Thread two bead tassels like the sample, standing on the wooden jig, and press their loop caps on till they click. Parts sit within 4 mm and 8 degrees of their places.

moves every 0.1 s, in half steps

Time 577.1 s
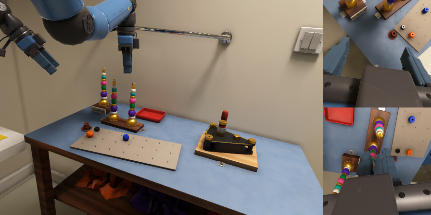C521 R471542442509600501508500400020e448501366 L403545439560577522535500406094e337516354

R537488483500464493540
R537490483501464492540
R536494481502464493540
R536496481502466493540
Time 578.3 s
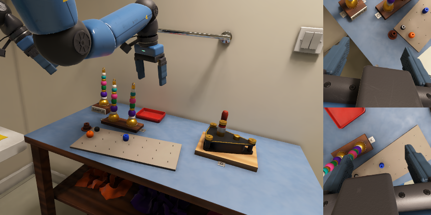C521 R495547430516597521579500439094e453509349 L403545439560577522535500406094e337516354

R533576481505466496500
R530590480505468496500
R527598483506470495500
R524600485505474496500
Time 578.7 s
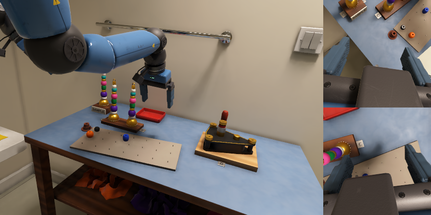C521 R501568426512595527591500459094e453512342 L403545439560577522535500406094e336516354

R522600486506476498500
R522596486506476498500
R519588486503480498500
R513562491503486498500
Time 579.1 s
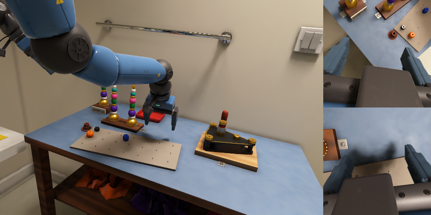C521 R506588423509594532597500475094e456511341 L403545439560577522535500406094e336516354

R508538494503490500500
R503518498
hold
R500498500
hold
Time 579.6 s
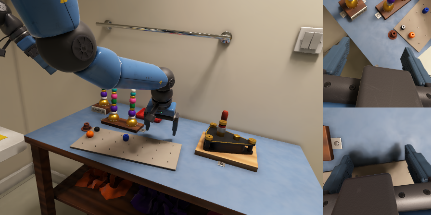C521 R507591422507594533598500478094e457511342 L403545439560577522535500406094e336516354

R500500500
R500512500
R499524498
R499530498
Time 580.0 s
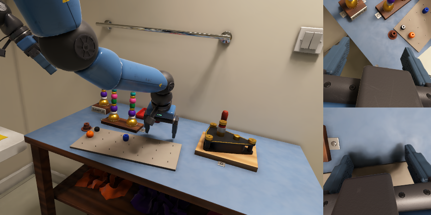C521 R507595422507594533597500478094e458510343 L403545439560577522535500406094e336516354

R500530497
R502518489499502498500
R503504480
R507498475502506499500
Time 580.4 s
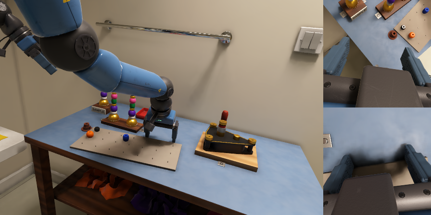C521 R507598420508594533597500476094e458510343 L403545439560577522535500406094e337516354

R510498473500510500500
R513500471500510500500
R516500471500510500500
R516502471500510500500
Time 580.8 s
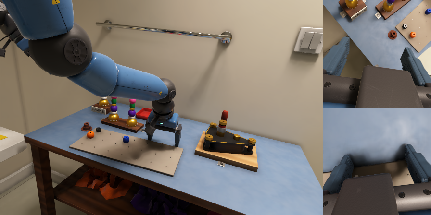C521 R510598413511594532595500469094e456512338 L403545439560577522535500406094e336516354

R516500474500510500500
R511500475500508500500
R509500479500508500500
R508500487
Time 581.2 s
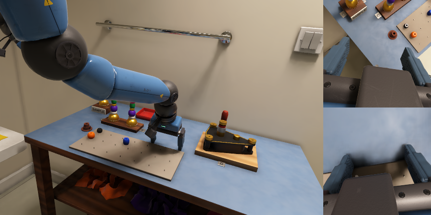C521 R513598408513594532593500463094e455513335 L403545439560577522535500406094e337516354

hold
hold
hold
R500486500
R500470500
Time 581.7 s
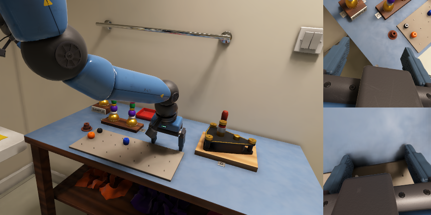C521 R513597408513594532593500463094e455513335 L403545439560577522535500406094e337516354

R499444496
R497422490
R495410479
R492406469503500500500
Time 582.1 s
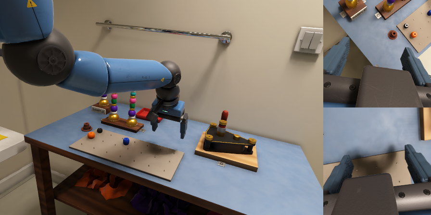C521 R513581406513594532593500463094e451515330 L403545439560577522535500406094e337516354

R490406463
R491408460502500499500
R492412461502500499500
R492422466503500500500
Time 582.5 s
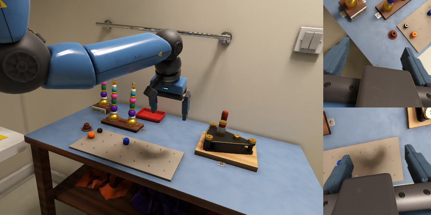C521 R511561397514593534593500463094e445516323 L403545439560577522535500406094e337516354

R495444476
R497466485
R498484494
hold
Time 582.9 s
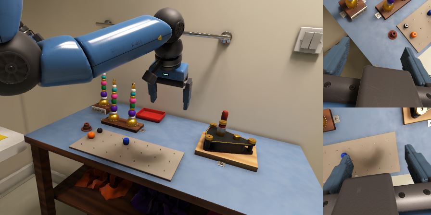C521 R510552393514593535593500463094e444516321 L403545439560577522535500406094e337516354

hold
hold
hold
hold
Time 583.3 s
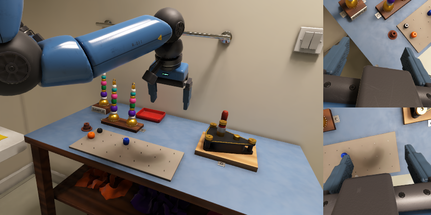C521 R510552394513593535593500463094e444516321 L403545439560577522535500406094e337516354

hold
hold
hold
hold
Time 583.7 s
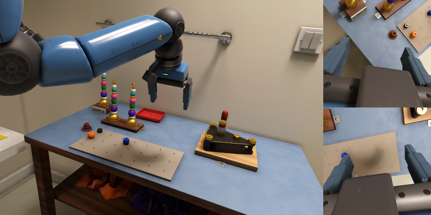C521 R510552394513593535593500463094e444516321 L403545439560577522535500406094e336516354

done
